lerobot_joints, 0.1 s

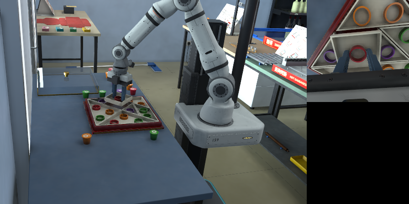R joints 119 25 116 0 39 104, -163 -407 847, 0 0 -100, 68 73 0, 38. Torso joints 415. Base. Camera 1273 -683 1478, -87 27 -40, 26 96 9
{"j1.pos": 118.8, "j2.pos": 24.6, "j3.pos": 116.1, "j4.pos": 0.1, "j5.pos": 39.3, "j6.pos": 104.0, "grip.pos": 35, "t1.pos": 414.8, "forward.pos": 0.0, "left.pos": 0.0, "turn_left.pos": 0.0}

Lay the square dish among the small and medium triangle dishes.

{"j1.pos": 118.8, "j2.pos": 25.1, "j3.pos": 116.2, "j4.pos": 0.1, "j5.pos": 38.7, "j6.pos": 103.9, "grip.pos": 26, "t1.pos": 414.8, "forward.pos": 0.2, "left.pos": 0.0, "turn_left.pos": 0.0}
